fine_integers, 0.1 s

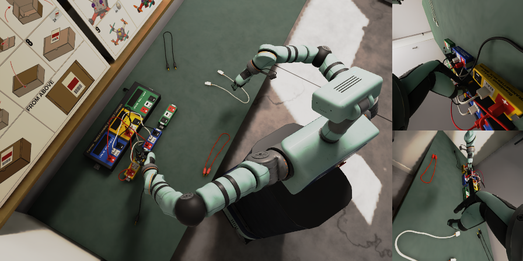R 425 38 143, 9 0 -100, 0 100 0, 10, tips 12 23 105, 13 56 106, 6 36 62. L 387 557 73, 68 45 -58, -50 86 7, 3, tips 15 -28 105, 13 -48 106, 6 -37 53. Base. Camera -11 638 1333, 28 -26 -93, -53 -85 8
42536,3848,14348,-34,30549,7,1020,1247,2310,10456,1268,5552,10572,551,3629,6241,38721,55686,7341,-5434,21477,3708,257,1522,-2753,10453,1337,-4799,10561,559,-3742,5332,0,0,0

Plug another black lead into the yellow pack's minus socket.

42541,3872,14340,-36,30545,-12,1065,1196,2275,10524,1261,5564,10575,545,3621,6222,38718,55729,7291,-5430,21481,3706,0,1442,-3213,10331,1433,-4281,10365,558,-3745,5544,-1,0,2
